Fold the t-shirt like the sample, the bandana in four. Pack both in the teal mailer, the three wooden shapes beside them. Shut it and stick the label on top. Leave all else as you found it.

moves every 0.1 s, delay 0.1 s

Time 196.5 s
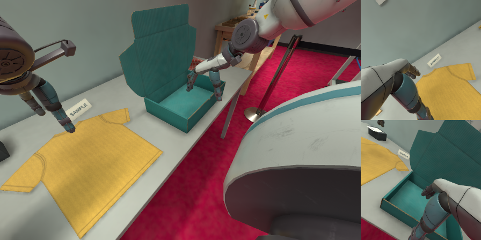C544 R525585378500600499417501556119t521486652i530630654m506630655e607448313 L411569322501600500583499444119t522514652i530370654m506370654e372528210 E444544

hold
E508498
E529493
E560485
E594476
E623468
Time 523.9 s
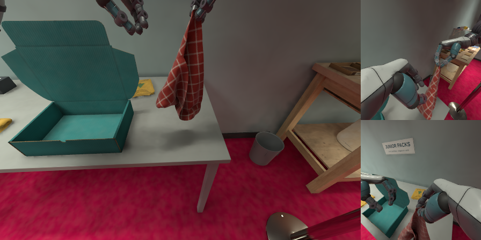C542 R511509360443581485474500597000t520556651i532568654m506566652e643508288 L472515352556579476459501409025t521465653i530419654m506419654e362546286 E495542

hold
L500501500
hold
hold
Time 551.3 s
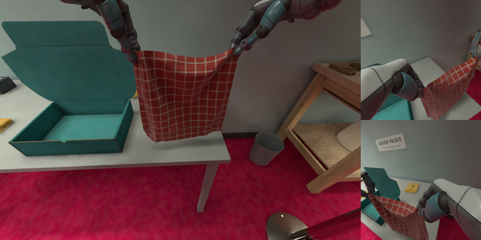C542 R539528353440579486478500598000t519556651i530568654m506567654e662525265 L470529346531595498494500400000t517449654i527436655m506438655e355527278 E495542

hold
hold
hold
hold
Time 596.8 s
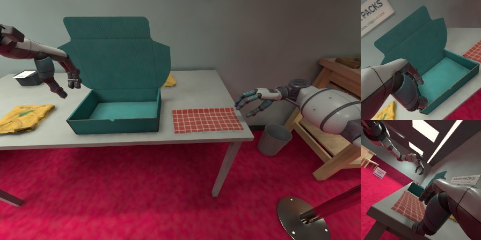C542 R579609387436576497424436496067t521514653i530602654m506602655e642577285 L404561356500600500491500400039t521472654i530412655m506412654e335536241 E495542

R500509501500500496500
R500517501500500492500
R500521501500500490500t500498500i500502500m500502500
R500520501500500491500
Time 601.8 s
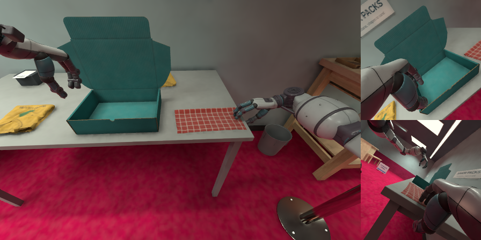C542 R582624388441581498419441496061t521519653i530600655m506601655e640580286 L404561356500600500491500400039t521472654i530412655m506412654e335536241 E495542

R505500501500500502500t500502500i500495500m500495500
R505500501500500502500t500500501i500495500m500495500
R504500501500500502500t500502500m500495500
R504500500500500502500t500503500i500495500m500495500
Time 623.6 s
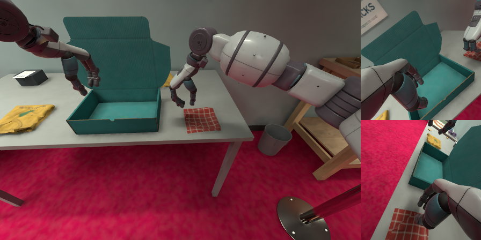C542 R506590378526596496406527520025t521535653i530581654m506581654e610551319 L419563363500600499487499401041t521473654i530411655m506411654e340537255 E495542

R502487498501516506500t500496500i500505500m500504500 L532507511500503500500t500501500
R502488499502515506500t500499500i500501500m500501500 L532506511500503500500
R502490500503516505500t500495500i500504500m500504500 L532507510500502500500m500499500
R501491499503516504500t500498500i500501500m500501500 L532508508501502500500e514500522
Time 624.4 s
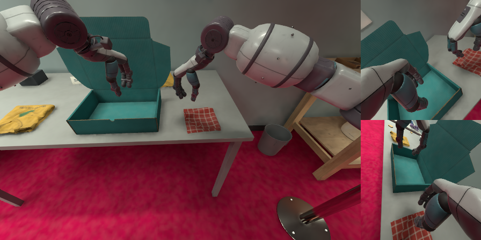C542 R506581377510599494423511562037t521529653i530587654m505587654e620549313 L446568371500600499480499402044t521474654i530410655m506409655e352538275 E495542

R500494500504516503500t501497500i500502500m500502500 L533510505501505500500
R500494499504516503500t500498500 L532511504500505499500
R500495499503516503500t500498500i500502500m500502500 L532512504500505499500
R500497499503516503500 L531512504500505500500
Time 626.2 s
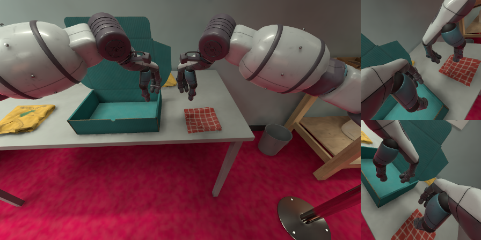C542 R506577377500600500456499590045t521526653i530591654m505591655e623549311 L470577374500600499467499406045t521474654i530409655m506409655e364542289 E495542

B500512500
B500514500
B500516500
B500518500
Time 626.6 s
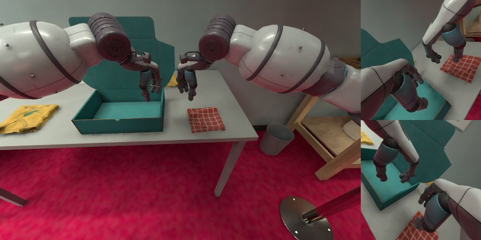C542 R506577377500600500456499590045t521526653i530591654m505591655e622549311 L470577374500600499467499406045t521474654i530409655m506409655e364542289 E495542

B500519500
B500521500
B500523500
B500525500
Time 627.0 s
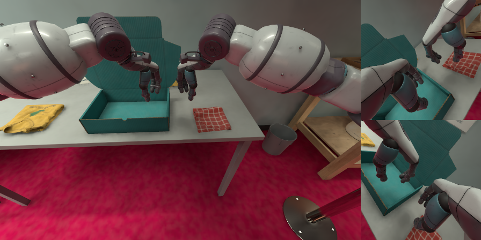C542 R506577377500600500456499590045t521526653i530591654m505591655e621549311 L470577374500600499467499406045t521474654i530409655m506409655e363542289 E495542

B500527500
B500528500
B500530500
B500531500
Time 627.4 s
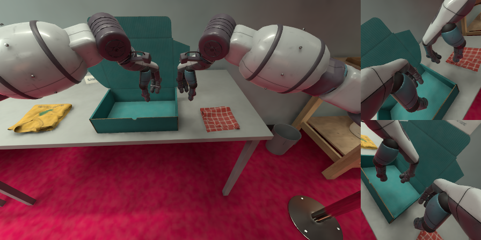C542 R506577377500600500456500590045t521526653i530591654m505591655e621549311 L470577374500600499467500406045t521474654i530409655m506409655e363542289 E495542

B500533500
B500534500
B500535500
B500536500
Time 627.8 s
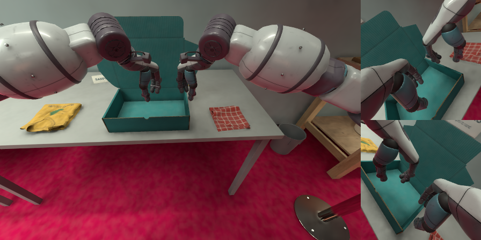C542 R506577377500600500456500590045t521526653i530591654m505591655e623549311 L470577374500600499467499406045t521474654i530409655m506409655e364542289 E495542

B500537500
B500538500
B500539500
B500540500
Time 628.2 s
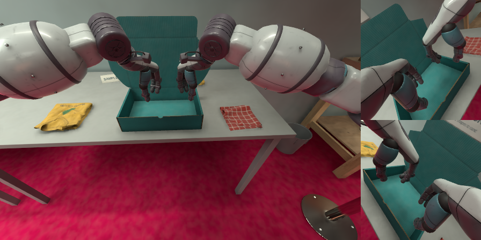C542 R506577377500600500456500590045t521526653i530591654m505591655e623549311 L470577374500600499467500406045t521474654i530409655m506409655e364542289 E495542

B500541500
B500541500
B500542500
B500542500
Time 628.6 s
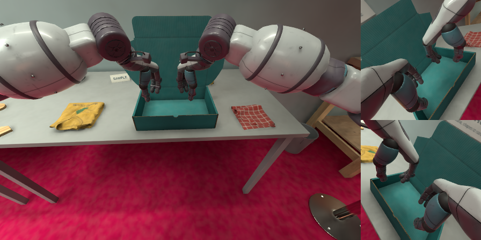C542 R506577377500600500456500590045t521526653i530591654m505591655e623549311 L470577374500600499467500406045t521474654i530409655m506409655e365542289 E495542

B500543500
B500543500
B500543500
B500543500
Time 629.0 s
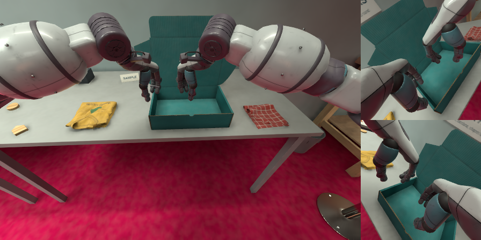C542 R506577377500600500456500590045t521526653i530591654m505591655e621549311 L470577374500600499467500406045t521474654i530409655m506409655e362542289 E495542

B500543500
B500543500
B500542500
B500542500
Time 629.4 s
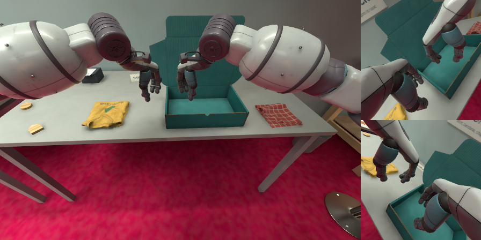C542 R506577377500600500456500590045t521526653i530591654m505591655e621549311 L470577374500600499467500406045t521474654i530409655m506409655e362542289 E495542

B500542500
B500541500
B500540500
B500540500
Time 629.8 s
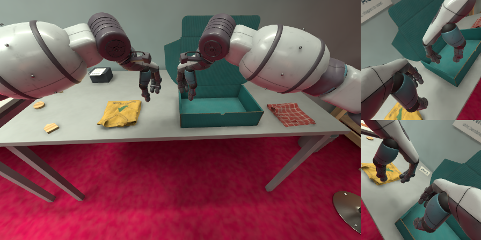C542 R506577377500600500456500590045t521526653i530591654m505591655e623549311 L470577374500600499467500406045t521474654i530409655m506409655e365542289 E495542

B500539500
B500538500
B500537500
B500536500
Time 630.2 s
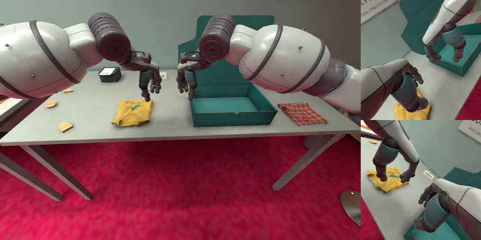C542 R506577377500600500456500590045t521526653i530591654m505591655e621549311 L470577374500600499467500406045t521474654i530409655m506409655e363542289 E495542

B500534500
B500533500
B500532500
B500531500
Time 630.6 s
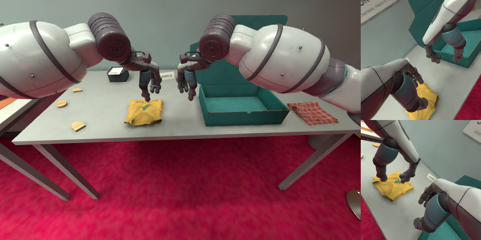C542 R506577377500600500456500590045t521526653i530591654m505591655e621549311 L470577374500600499467500406045t521474654i530409655m506409655e363542289 E495542

B500529500
B500528500
B500526500
B500524500
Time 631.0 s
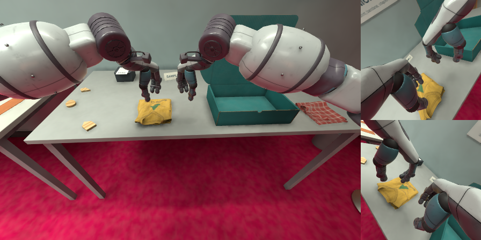C542 R506577377500600500456500590045t521526653i530591654m505591655e623549311 L470577374500600499467500406045t521474654i530409655m506409655e365542289 E495542

B500522500
B500521500
B500519500
B500517500
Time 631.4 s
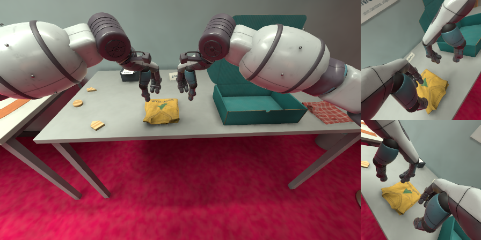C542 R506577377500600500456500590045t521526653i530591654m505591655e623549311 L470577374500600499467500406045t521474654i530409655m506409655e365542289 E495542

B500515500
B500513500
B500511500
B500509500
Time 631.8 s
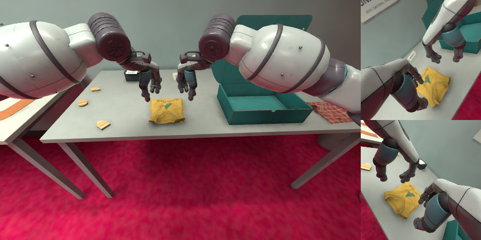C542 R506577377500600500456500590045t521526653i530591654m505591655e623549311 L470577374500600499467500406045t521474654i530409655m506409655e364542289 E495542

B500507500
B500505500
B500503500
hold
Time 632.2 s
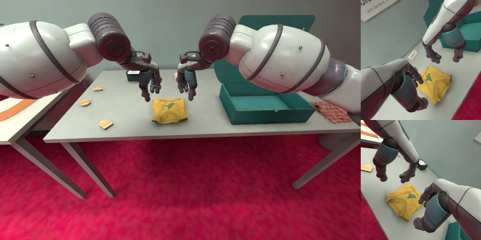C542 R506577377500600500456500590045t521526653i530591654m505591655e623549311 L470577374500600499467500406045t521474654i530409655m506409655e365542289 E495542

hold
R500507500t500499500 L500507501
R499514501500499500500t500498500i500502500m500501500 L499515502500501500500t501501500i499499500m500499500
R499523502t500497500i500503500m500502500 L498524502t501503500i499497500m500497500
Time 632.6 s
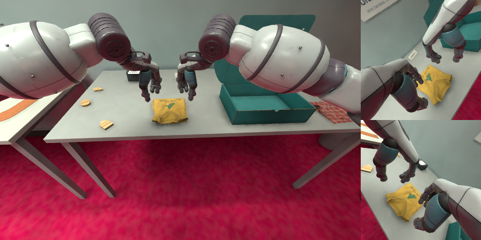C542 R506579377500600500456500590045t521525653i530591654m505591655e623550311 L470579374500600499467500406045t521474654i530409655m506409655e364544289 E495542

R498528503500498500500t500498500i500501500 L498528503500502500500t500501500i500499500m500499500
R498532502t500497500i500503500m500503500 L498531503t500504500i500497500m500497500
R498531502500498500500t500498500i500501500m500501500e501512497 L497531504501502500500t500501500i500499500m500499500e498512496
R499531502t500496500i500504500m500504500 L498531503501502500500t500504500i500496500m500496500
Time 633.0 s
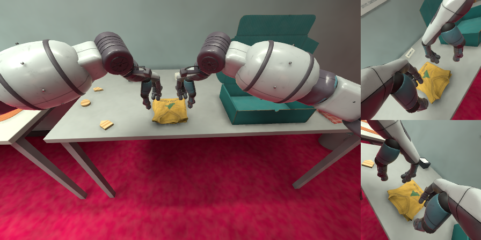C542 R505590378500600500454500589051t521523653i530594654m505594655e623556310 L470590375500600499465499406050t521477654i530407655m505407655e364549288 E495542

R499530502500498500500t500499500i500501500m500501500 L497531503501502500500t500501500i500499500m501500500
R499531502t500496500i500504500m500504500 L498531503500502500500t500504500i500497500m500497500
R498530502500498500500t500499500i500501500m500501500 L498530504500502500500t500501500i500499500m500499500
R499525502t500496500i500503500m501503500 L498524503t500504500i500496500m500496500
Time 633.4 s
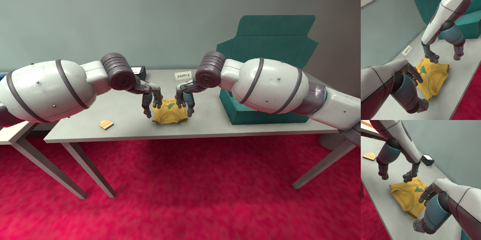C542 R504603379500600500452500588057t521520653i530597654m505597655e623562309 L469603377500600500462500408055t521480654i530404655m506404655e364556287 E495542

R499517501e501505498 L499517501e499505498
R500508500m500502500 L499508500
hold
hold
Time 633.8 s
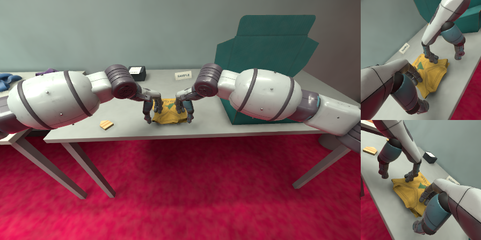C542 R504609379500600500451500587061t521517653i530599654m506599655e623563308 L468609377500600500461500408061t521482654i530401655m506401655e364557286 E495542

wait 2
L500501500
R500501500 L500502500
R500502500 L500502500
R500503500 L500502500500501500500
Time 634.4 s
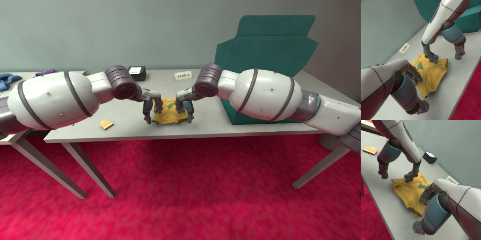C542 R504610379500600500451500587062t521517653i530599654m506599655e623564308 L468610378500600500461500408061t521483654i530401655m506401655e364557286 E495542

R500502500 L500502500
R500502500 L500503500
R500502500
R500502500 L500502500
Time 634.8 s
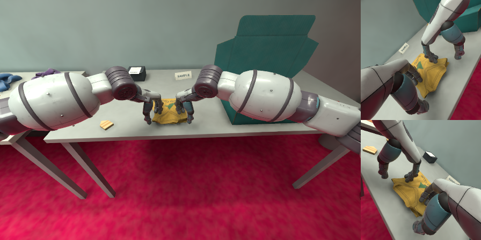C542 R504610379500600500451500587062t521517653i530599654m506599655e623564308 L468611377500600500460500408061t521483654i530401655m506401655e364558286 E495542

R500502500 L500502500
R500502500 L500503500
R500503500 L500502500
L500502500
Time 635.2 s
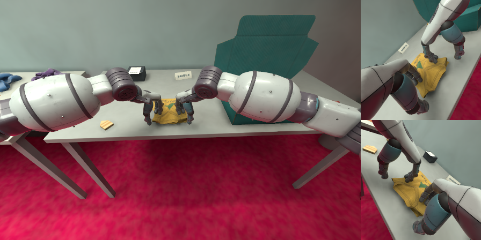C542 R504611379500600500451500587062t521517653i530599654m506599655e623565308 L468612377500600500460500408061t521483654i530401655m506401655e364558286 E495542

R500502500 L500502500
R500502500 L500502500
R500503500 L500502500
R500503500 L500502500
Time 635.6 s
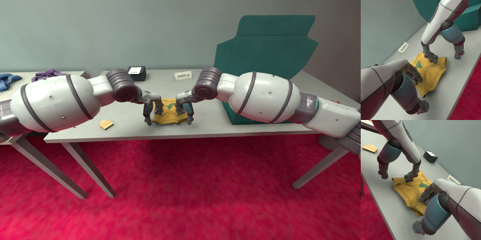C542 R504612379500600500451500587062t521517653i530599654m506599655e623565308 L468612377500600500460500408061t521483654i530401655m506401655e364559286 E495542

L500502500
R500502500 L500502500
hold
hold
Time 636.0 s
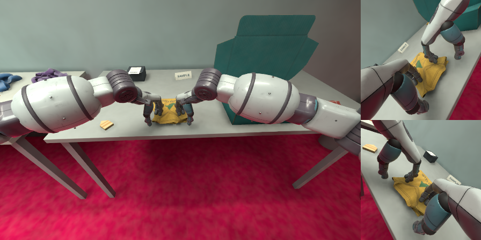C542 R504613379500600500451500587062t521517653i530599654m506599655e623566308 L468613377500600500460500408061t521483654i530401655m506401655e364559286 E495542

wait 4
R500501500 L500501500
R500502500 L500502500
R500502500 L500503500
R500502500
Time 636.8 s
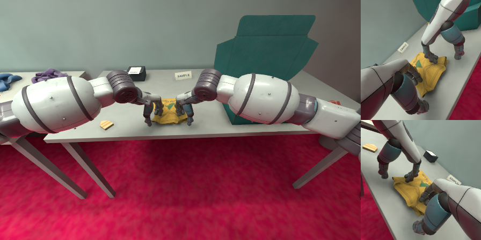C542 R504613379500600500451500587062t521517653i530599654m506599655e623566308 L468613377500600500460500408061t521483654i530401655m506401655e364559286 E495542

R500502500 L500502500
R500503500
L500502500
R500502500
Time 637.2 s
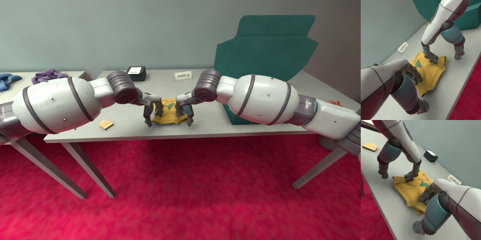C542 R504614379500600500451500587062t521517653i530599654m506599655e623566307 L468614377500600500460500408061t521483654i530401655m506401655e364560286 E495542

R500502500
R500503500 L500501500
L500502500
R500502500i499501501
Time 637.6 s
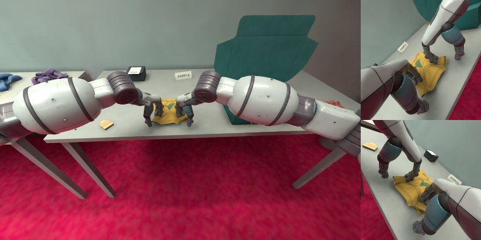C542 R504615379500600500451500587062t521517653i530599654m506599655e623567307 L468614377500600500460500408061t521483654i530401655m506401655e364560286 E495542

hold
L500501501
hold
hold
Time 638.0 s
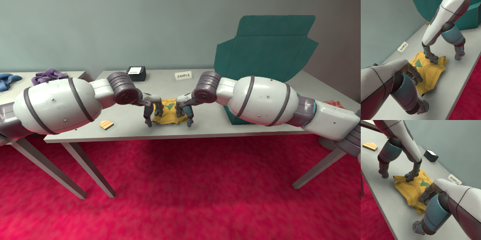C542 R504615379500600500451500587062t521517653i529599655m505599655e623567307 L468615378500600500460500408061t521483654i530401655m506401655e364560286 E495542

Ri500500499 L500501500
Lm500499500
hold
Ri501501500m501500499
R500501501 Li500500499
L499501500
R499502501500499500500 L499502500
Rm500500501
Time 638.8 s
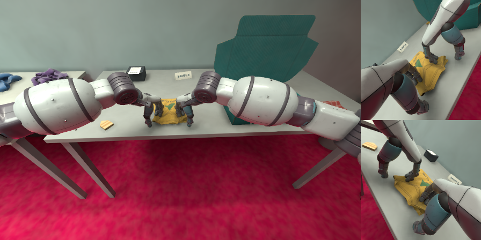C542 R504616379500600500450500587062t521517653i530599654m506599654e623567307 L468615378500600500460500408062t521483654i530400654m506400655e364560286 E495542

Rm499500501 L500502500
R500502500
L500502500i501501501m499501500
Lm499501499
Ri499500500 L500502500
Rm500501500
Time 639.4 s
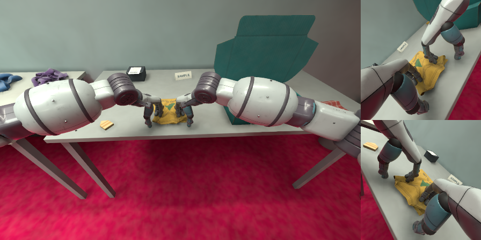C542 R504616379500600501450499587062t521517653i530599654m506599655e623567307 L468616377500600500460500408062t521483654i531401655m505401654e364561286 E495542

R500503500i500500501 L500502500i500501500
R501503498 L500502498i499501500m501500500
R501502495 L500502495
R501502491 L501502491m501500501
R501503487 L501502487i500502500
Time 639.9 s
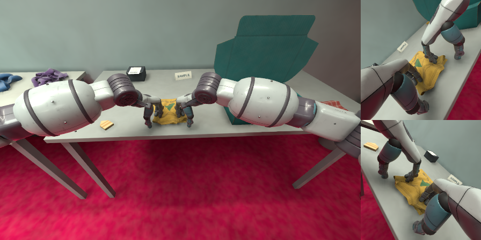C542 R504616378499600501450499587063t521517653i530600655m506600654e624567307 L468616376500600501460501408062t521483654i530400655m506401654e363561285 E495542

R501503484i500498499 L502502484m500499501
R502502483 L502502483
R501502482 L502502483
R501502483m501499500 L501502483
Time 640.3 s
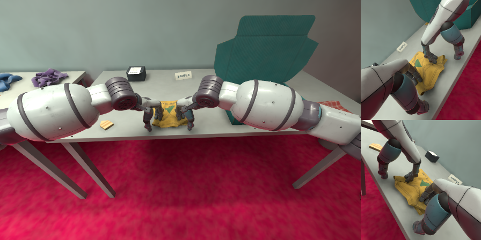C542 R505616372500600501450499587063t521516653i530599654m506600654e626568304 L469616370500600501460501408062t521483654i530400655m506401655e361562282 E495542

R501502483i500499500 L501502483
R502502483 L502502483499500500500
R502503483500500500500 L502503483500500500500
R501503483501500501500 L501503483501500499500
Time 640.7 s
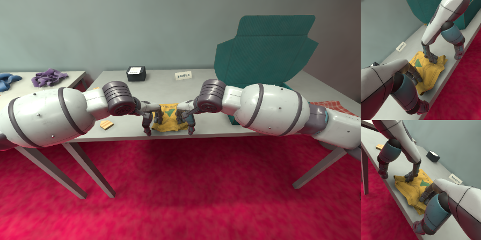C542 R505616365500600501450499587062t521516653i530599654m506600654e629569302 L469616363501600501461501408062t521483654i530400655m506400655e358563279 E495542

R502504484504500503500m500499500 L500504484505500498500
R502506485508500504500 L500505485508500497500i500503500
R502506486510500506500 L500506485511500495500
R502506486511500507500i500499501m499499500 L501507486512500495500
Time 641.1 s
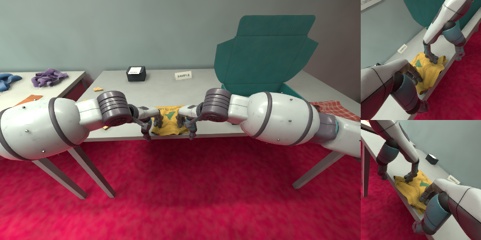C542 R506617360496600508450491586062t521516653i530599654m506599654e632571298 L470617358503600508461509408062t521483654i530400655m506400655e355565274 E495542

R502507487512500507500 L500507487513500495500i501502500
R502508488513500507500 L500507488513501494500m500501500
R502508489513500507500 L500507489513501494500
R502507489513500507500 L500507490513500494500
